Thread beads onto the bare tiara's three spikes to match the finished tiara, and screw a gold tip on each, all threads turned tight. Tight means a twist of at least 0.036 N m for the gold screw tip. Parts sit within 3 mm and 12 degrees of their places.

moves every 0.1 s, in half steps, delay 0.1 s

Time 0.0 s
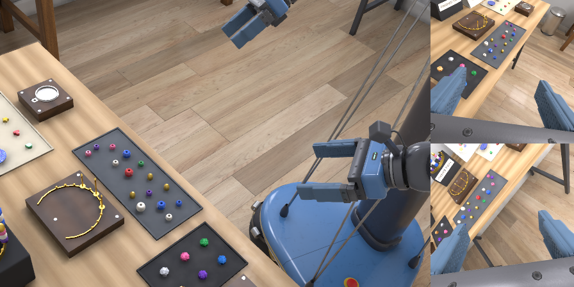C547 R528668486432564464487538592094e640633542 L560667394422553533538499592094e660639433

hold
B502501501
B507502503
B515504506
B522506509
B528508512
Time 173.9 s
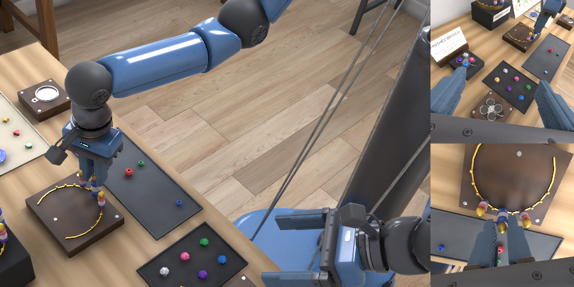C547 R466702409500600500404500526018e530638457 L541667353418553523527499596094e634660401

R500500500500390500500
R500500500500392500500
R500498500500392500500
R500498500500390500500
R500500500500390500500
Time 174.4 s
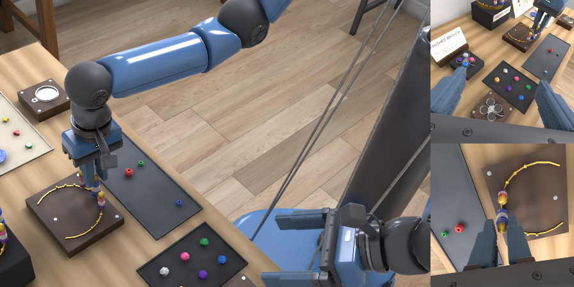C547 R466702409500600500429500430018e530638457 L541667353418553523527499596094e634660401

R502500501500392500500
R502500501500392500500
R500500500500390500500
R500500500500390500500
R500498500500392500500
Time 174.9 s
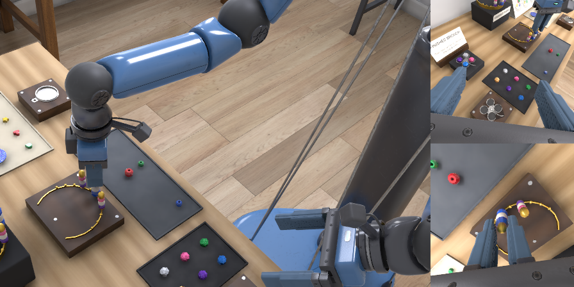C547 R466702409500600500525500403018e530638457 L541667353418553523527499596094e634660401

R500498500500392500500
R500500500500392500500
R500500500500390500500
R499500502500390500500
R499498502500392500500
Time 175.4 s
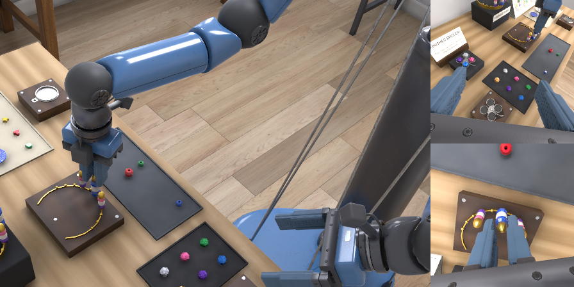C547 R466702409500600500596500473018e530638457 L541667353418553523527499596094e634660401

R502500501500392500500
R502500501500390500500
R500500500500390500500
R500498500500392500500
R500498500500392500500
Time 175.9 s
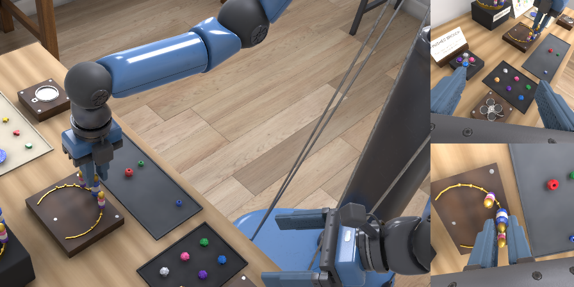C547 R466702409500600500572500570018e530638457 L541667353418553523527499596094e634660401

R500500500500390500500
R500500500500390500500
R500498500500392500500
R500498500500398500489
R500500500500434500500
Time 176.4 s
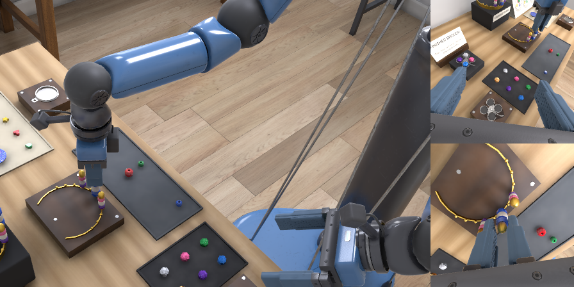C547 R466702409500600500476500597018e530638457 L541667353418553523527499596094e634660401

R500500500500474500500
hold
hold
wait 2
R502498501499546502500
R502498501499592502500
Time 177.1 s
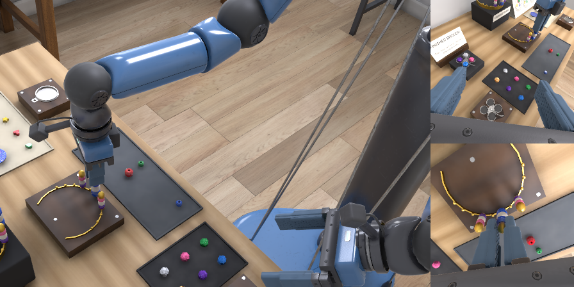C547 R466702409500600501457500590011e530638457 L541667353418553523527499596094e634660401

R500500500500606500500
R500500500498608499500
R500500500500610500500
R500500500500610500500
R500500500500608500500
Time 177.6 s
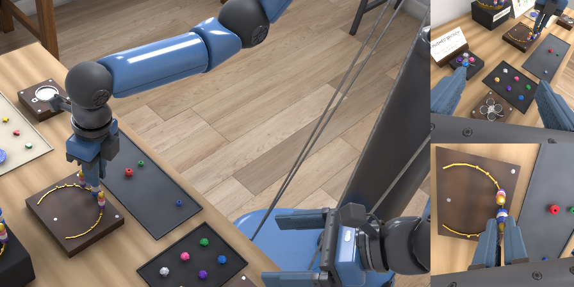C547 R466702409500600500550500587011e530638457 L541667353418553523527499596094e634660401

R500500500500608500500
R500500500500610500500
R500500500500610500500
R500500500500608500500
R500500500500608500500
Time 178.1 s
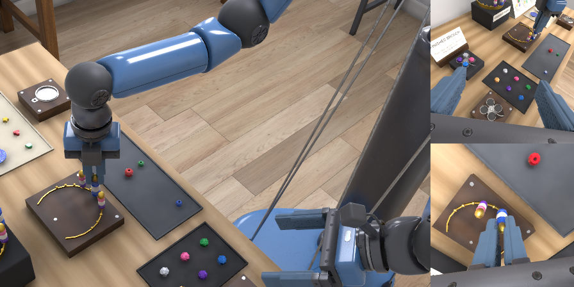C547 R466702409500600500600500500011e530638457 L541667353418553523527499596094e634660401

R500500500500610500500
R500500500500610500500
R500500500500608500500
R500500500500608500500
R500500500500608500500
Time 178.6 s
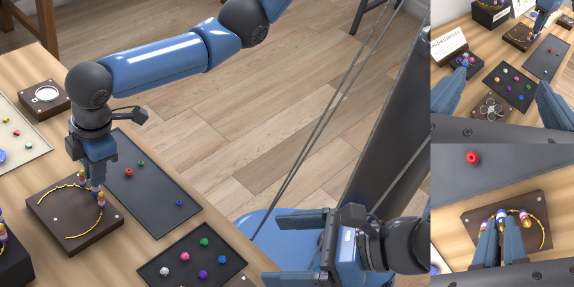C547 R466702409500600500551500414011e530638457 L541667353418553523527499596094e634660401

R500500500500608500500
R500500500500610500500
R500500500500610500500
R500500500500608500500
R500500500500610500500
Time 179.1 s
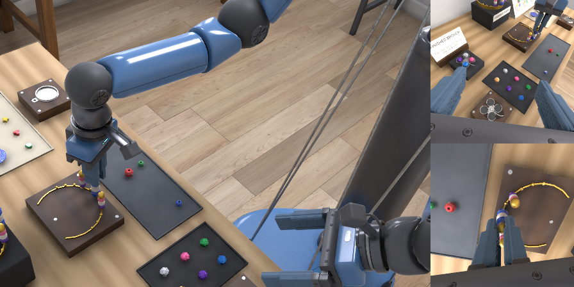C547 R466702409500600500451500413011e530638457 L541667353418553523527499596094e634660401

R500500500500610500500
R500500500500608500500
R500500500500608500500
R500500500500610500500
R500500500500610500500
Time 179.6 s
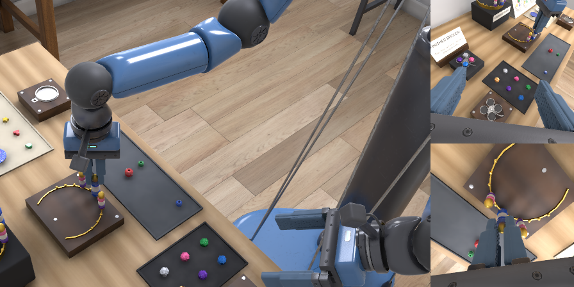C547 R466702409500600500400500499011e530638457 L541667353418553523527499596094e634660401

R500500500500600500510
R500500500500564500506
R500500500500528500500
hold
hold
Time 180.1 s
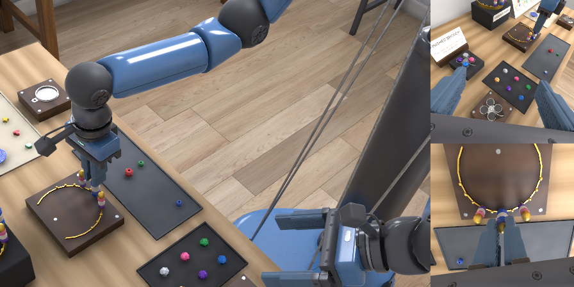C547 R466702409500600500424500565012e530638457 L541667353418553523527499596094e634660401

hold
hold
hold
R502498501500454500500
R502498501500410500500
R500500500500396500500
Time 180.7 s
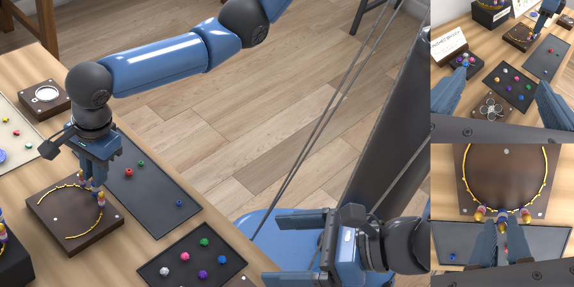C547 R466702409500600500411500546017e530638457 L541667353418553523527499596094e634660401

R500500500500394500500
R500498500500392500500
R500498500500394500500
R500500500500394500500
R500500500500394500500
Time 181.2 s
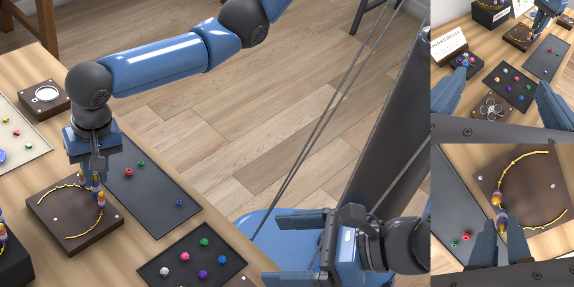C547 R466702409500600500414500449017e530638457 L541667353418553523527499596094e634660401

R500500500500394500500
R500500500500392500500
R500498500500394500500
R500498500500394500500
R502500501500394500500
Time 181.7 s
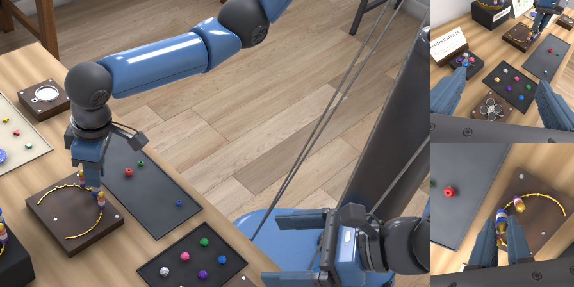C547 R466702409500600500499500400017e530638457 L541667353418553523527499596094e634660401

R502500501500394500500
R500500500500394500500
R500498500500392500500
R499498502500394500500
R499500502500394500500
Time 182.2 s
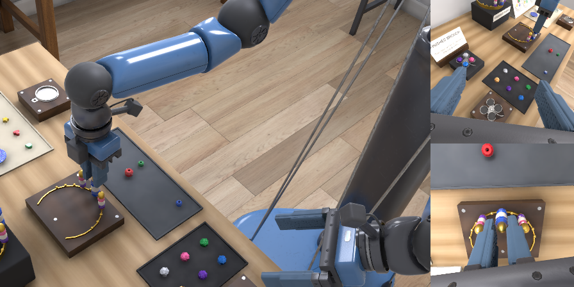C547 R466702409500600500585500447017e530638457 L541667353418553523527499596094e634660401

R500500500500394500500
R500498500500392500500
R502500501500392500500
R500500500500394500500
R500500500500394500500
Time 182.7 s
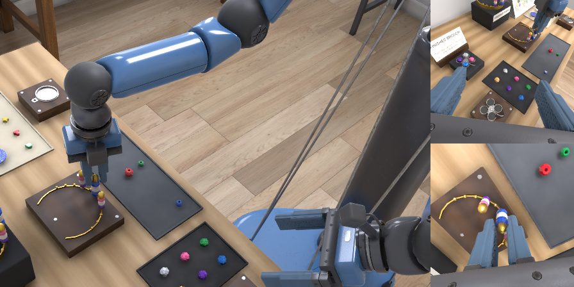C547 R466703409500600500589500545017e530638457 L541667353418553523527499596094e634660401

R500498500499394502500
R502498501500394500500
R500500500500394500500
R500500500500394500500
R500500500500400500490
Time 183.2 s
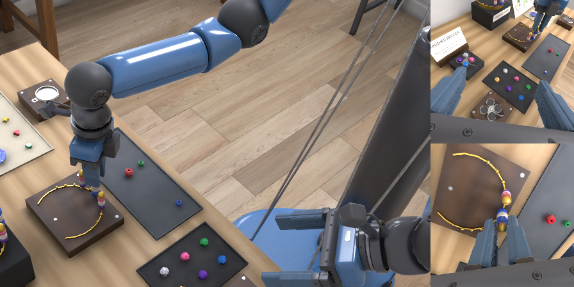C547 R466702409500600500509500600017e530638457 L541667353418553523527499596094e634660401

R500500500500436500500
R500498500500474500500
hold
R500500500500498500500
hold
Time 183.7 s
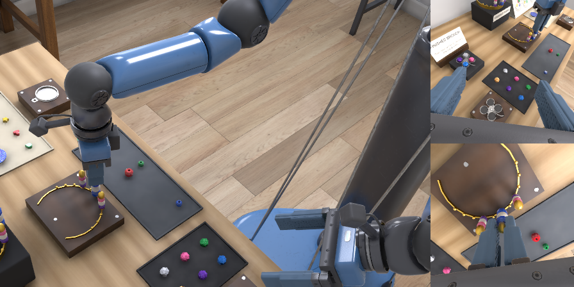C547 R466702409500600500469500595012e530638457 L541667353418553523527499596094e634660401

hold
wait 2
R500500500500546500500
R500500500500592500500
R500500500500604500500
R500500500500604500500
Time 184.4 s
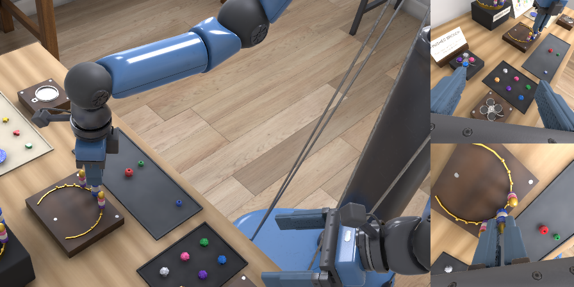C547 R466702409500600500503500600011e530638457 L541667353418553523527499596094e634660401

R500500500500606500500
R500500500500606500500
R500500500500608500500
R500500500500608500500
R500500500500606500500
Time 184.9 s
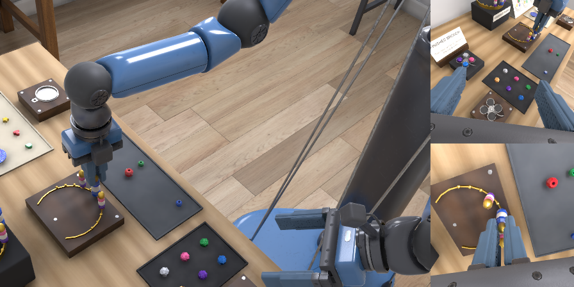C547 R466702409500600500586500550011e530638457 L541667353418553523527499596094e634660401

R500500500500606500500
R501500498500606500500
R501500498500606500500
R500500500500606500500
R500500500500606500500
